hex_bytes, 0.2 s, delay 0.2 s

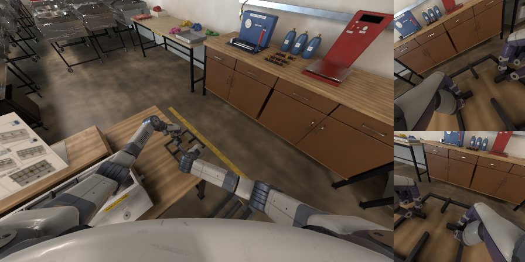R -33 707 391, -31 89 33, 74 0 67, 0, tips 15 37 124, 16 56 125, 7 44 64, -10 42 57, -22 41 51. L -123 708 491, 15 97 -16, -74 0 -68, 0, tips 15 -38 124, 16 -56 126, 6 -45 63, -10 -42 56, -22 -42 51. Base. Head 0 52. Camera 1524, 0 79 62, 100 0 0

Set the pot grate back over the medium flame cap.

8648177148268047A6FFF8008008008008008008008008007F48097F780080080085180C70D8117FA7BAFFF800800800800800800800800800800800800800800800800800800800800
